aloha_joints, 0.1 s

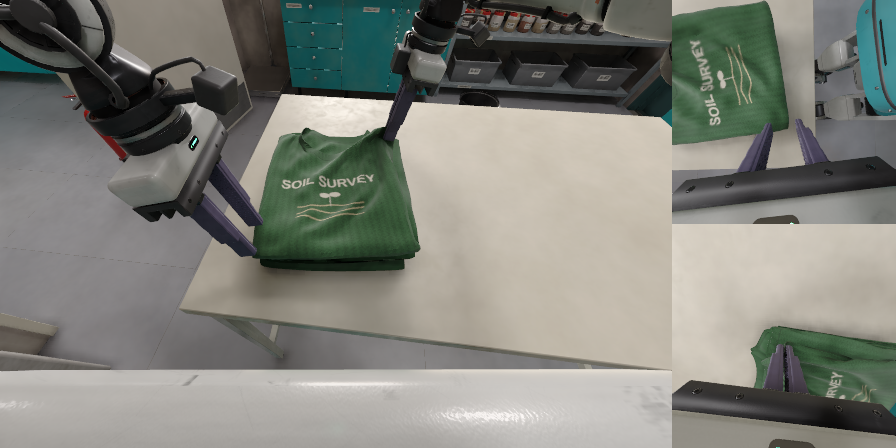R joints 108 13 -121 47 -50 79 117, 616 -120 901, 0 18 -98, -100 1 0, 4. L joints 146 39 -136 126 -48 56 149, 337 128 924, -3 -22 -98, -100 0 3, 42. Torso joints 266. Base. Head 0 55. Camera 142 0 1225, 58 0 -82, 0 -100 0
[2.545, 0.673, -2.366, 2.200, -0.834, 0.969, 2.593, 0.33, 1.890, 0.221, -2.107, 0.828, -0.866, 1.379, 2.044, 0.03, 0.266, 0.000, 0.000, 0.000, -0.001, 0.958]

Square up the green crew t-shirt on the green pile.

[2.531, 0.657, -2.350, 2.145, -0.815, 1.003, 2.566, 0.36, 1.890, 0.221, -2.107, 0.827, -0.866, 1.379, 2.043, 0.04, 0.266, 0.000, 0.000, 0.000, -0.001, 0.957]
